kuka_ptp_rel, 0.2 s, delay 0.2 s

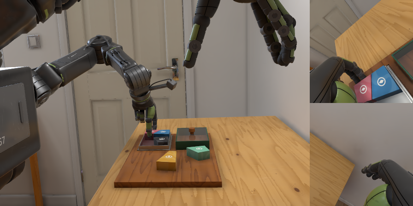R joints 113 37 -72 70 -104 95 -150, 583 -249 304, 0 0 -100, 100 0 0, 96, tips 15 -12 123, 21 106 124, 4 106 125, -13 107 122, -28 104 102. L joints 128 55 -132 123 83 -103 148, 385 348 41, 1 0 -100, -1 -100 0, 40, tips 15 -19 124, 24 -74 125, 6 -74 125, -10 -42 56, -22 -42 51. Torso joints 296. Base. Camera 523 -677 324, -11 98 -18, 99 10 -5

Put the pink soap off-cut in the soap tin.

L: GRIP(59.4)
L: SET_thumb({thumb_x -0.1, thumb_y 9.6, thumb_z 0.1})
L: SET_index({index_x -0.1, index_y -10.3, index_z 0.1})
L: SET_middle({middle_x 0.2, middle_y -8.4, middle_z 0.1})
L: SET_ring({ring_x 0.2, ring_y 2.3, ring_z 3.3})
L: SET_little({little_x -0.4, little_y 0.0, little_z 3.1})
